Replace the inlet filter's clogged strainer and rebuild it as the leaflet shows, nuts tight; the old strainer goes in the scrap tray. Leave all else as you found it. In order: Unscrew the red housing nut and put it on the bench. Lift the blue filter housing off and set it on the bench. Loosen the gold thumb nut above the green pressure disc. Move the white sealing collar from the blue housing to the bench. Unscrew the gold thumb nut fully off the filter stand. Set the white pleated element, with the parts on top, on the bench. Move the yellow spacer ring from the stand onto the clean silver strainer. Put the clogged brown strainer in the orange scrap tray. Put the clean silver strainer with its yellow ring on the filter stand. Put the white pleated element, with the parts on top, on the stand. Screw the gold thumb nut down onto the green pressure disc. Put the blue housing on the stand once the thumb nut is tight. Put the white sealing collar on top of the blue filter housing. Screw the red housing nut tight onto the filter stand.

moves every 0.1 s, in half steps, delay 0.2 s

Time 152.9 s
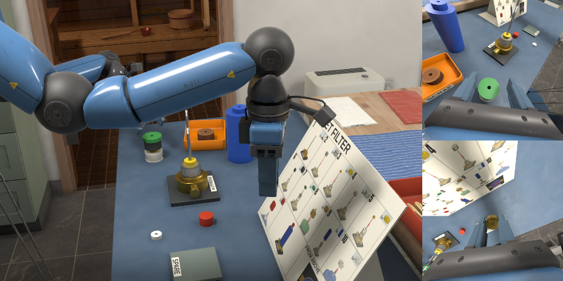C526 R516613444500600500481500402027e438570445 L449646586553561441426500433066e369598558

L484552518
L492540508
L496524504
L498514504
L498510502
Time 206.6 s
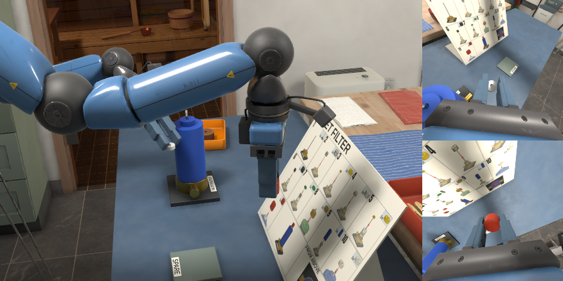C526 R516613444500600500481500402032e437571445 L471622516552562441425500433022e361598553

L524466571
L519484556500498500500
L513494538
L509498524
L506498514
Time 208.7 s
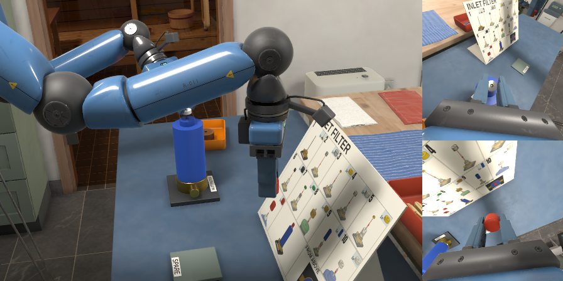C526 R516613444500600500481500402032e437571445 L479614539554561442427500432022e372598555

L500526498
L500520498
L500514500
hold
hold
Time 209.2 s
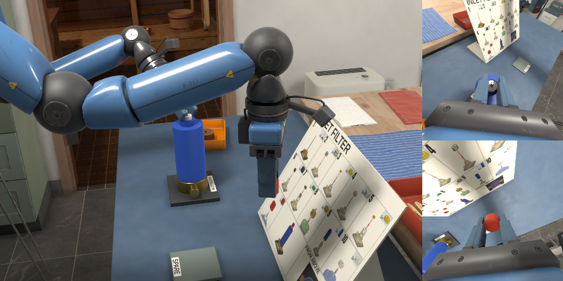C526 R516613444500600500481500402032e437571445 L479618539554561442427500432022e372598555

R496502518500496500500 L500504500
R491504538500492500500 L500500500502500500518
R483504562500488500500
R476504582500484500500 L500500500500500500500
R472502595500480500500
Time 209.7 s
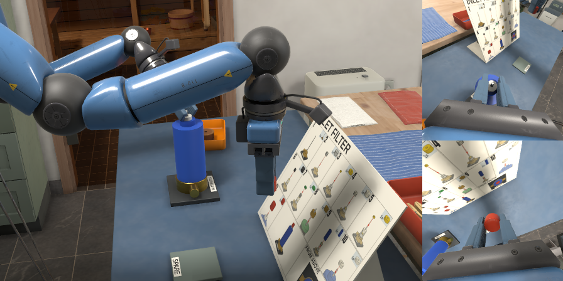C526 R515614447500600500483500401032e436572446 L479618539554562442427500432022e371598555

R470502599500480502500
R470498601500478502500
R470496601502478500500 L498498502
R468496599502478500500 L488490512
R466496597500478500500 L475484523
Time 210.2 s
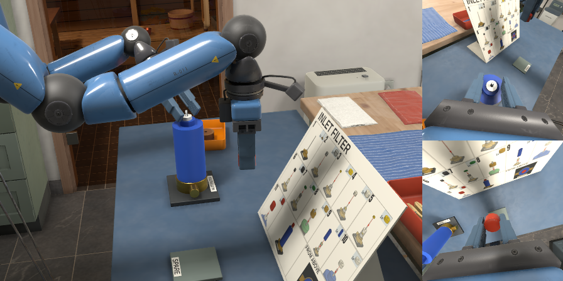C526 R507614473500600499502499400032e431575458 L479618539554562442427500432040e371598555

R464494599500480500500 L459486541
R460492599502480500500 L447494557
R460492597502478500500 L439514567
R458496595500478500500 L437536569
R456498595500478500500 L439550565
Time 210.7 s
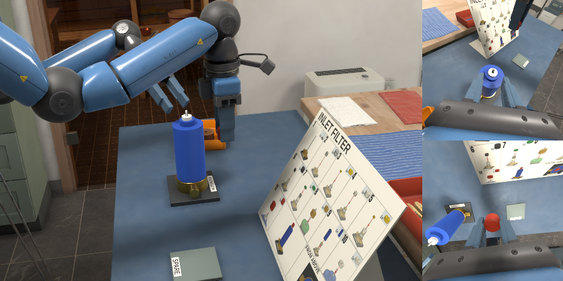C526 R498613500500600500522500402032e427576470 L471616548554562443427500432040e367598554

R454498595500478500500 L447550557
R454498591500480500500 L461540541
R454500585502480500500 L473528527
R460500571502484502500 L486514514
R469502553500488502500
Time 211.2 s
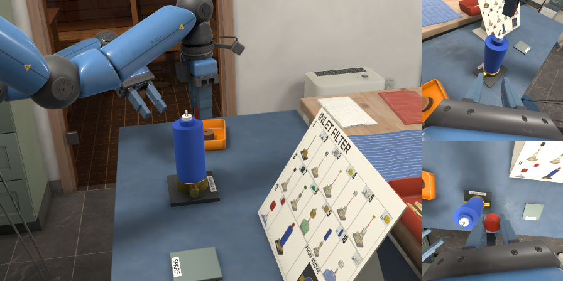C526 R486612526500600499541499409032e423574482 L456627564554561442427500432040e361598550

R479502536500492500500
R488500522502494500500
R492498514502496500500
R494500508
hold
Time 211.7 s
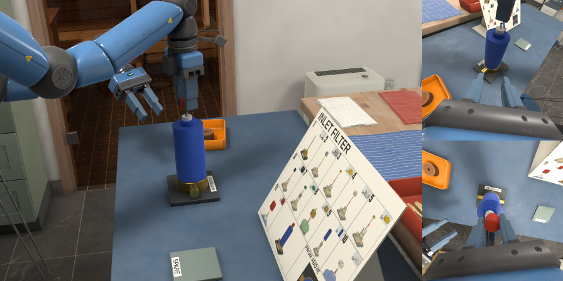C526 R478613540500600500551500414032e420572488 L454628566554561442427500432040e361598550

hold
R500498500
hold
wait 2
R500506498
R500514498
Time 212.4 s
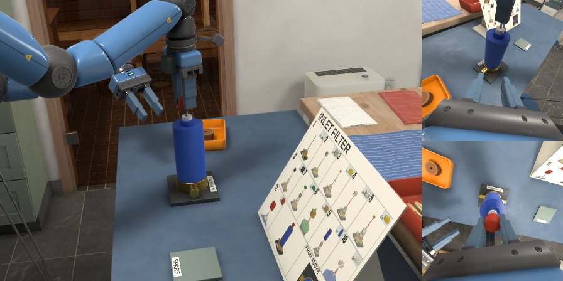C526 R477613541500600500552500414032e420572489 L455628566554562442427500432040e361598550

R498518498
R498516500
R500516500
R500514500
R500508500
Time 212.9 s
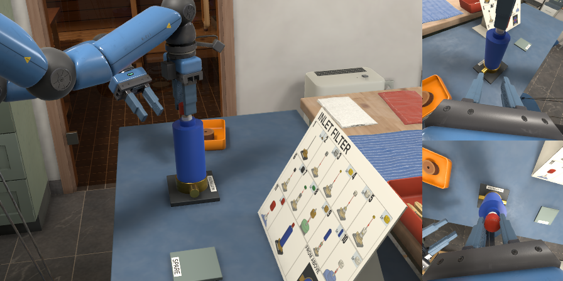C526 R477617541500600500552500414032e419573488 L455628566554562442427500432040e361598550

hold
hold
hold
R500504498500504500500
R500504498500516500500
R500504498500552500500
